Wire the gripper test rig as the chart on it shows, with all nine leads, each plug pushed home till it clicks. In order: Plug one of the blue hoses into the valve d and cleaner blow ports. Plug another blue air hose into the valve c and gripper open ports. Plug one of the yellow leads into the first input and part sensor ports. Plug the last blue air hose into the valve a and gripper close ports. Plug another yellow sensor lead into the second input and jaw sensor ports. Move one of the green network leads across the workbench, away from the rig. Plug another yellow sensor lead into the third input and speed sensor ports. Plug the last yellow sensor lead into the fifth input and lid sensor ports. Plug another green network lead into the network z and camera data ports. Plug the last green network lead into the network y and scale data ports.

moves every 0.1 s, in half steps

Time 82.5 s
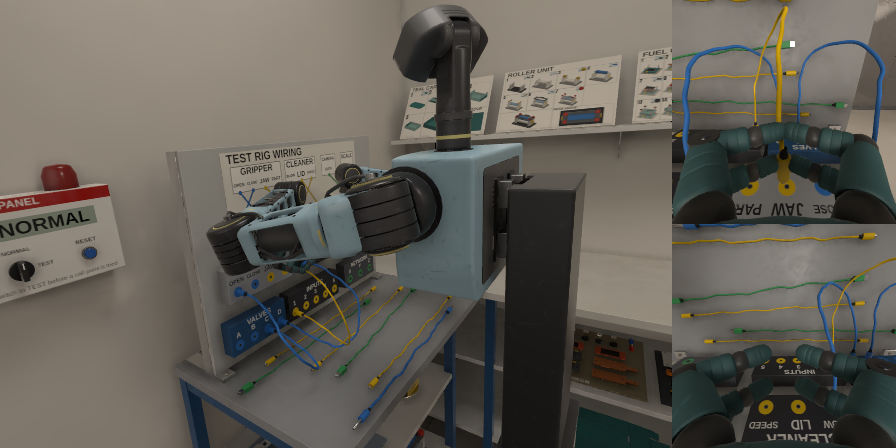C514 R508584522499600500440499420020t519482609i519518609m481518609r481481609e582542538 L470590484500600499440499420000t519505607i519495607m481489607r481511607e456543410

R524496515 L512542587
L486546563
L473540541504498501500
L478526522
L487512508
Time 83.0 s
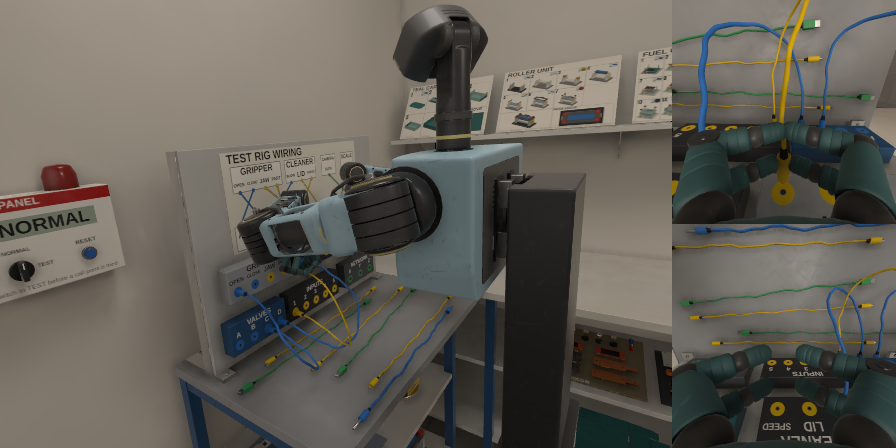C514 R510583525500600500440500420020t519482609i519518609m481518609r481481609e585542539 L469597498500600499441499419000t519505607i519495607m481489607r481511607e465544421

hold
hold
hold
hold
hold
hold
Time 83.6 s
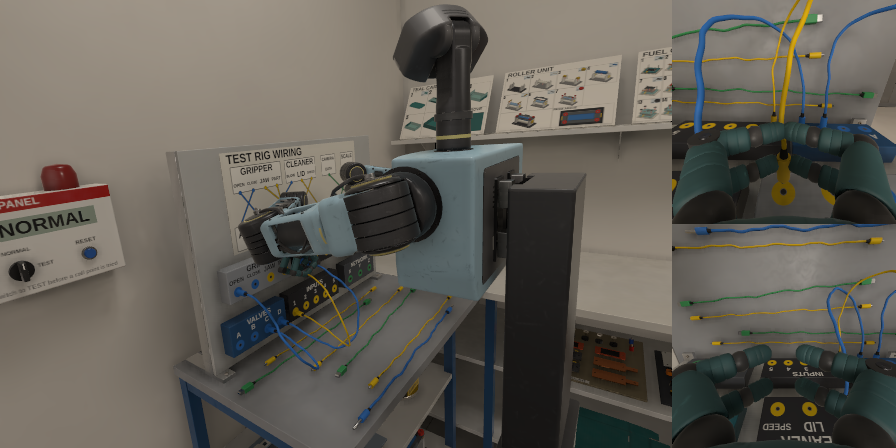C514 R511583525500600500440500420020t519482609i519518609m481518609r481481609e585542539 L468598499500600500441500419000t519505607i519495607m481489607r481511607e465545422

R499498496 L500498494
L498498493
hold
R499498496 L499500496
hold
hold
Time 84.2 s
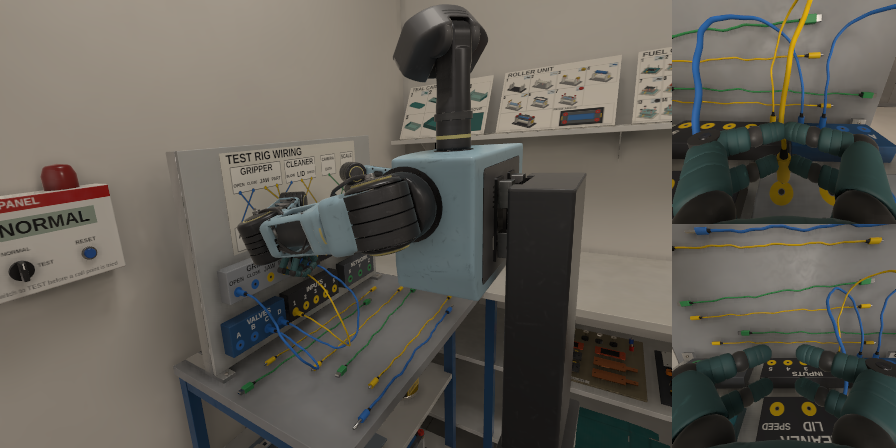C514 R510583524500600500440500420020t519482609i519518609m481518609r481481609e584542539 L468598498500600500441500419000t519505607i519495607m481489607r481511607e464545421

hold
L499498497
L496498501500502500500
L492500504
L492500506
L491500507
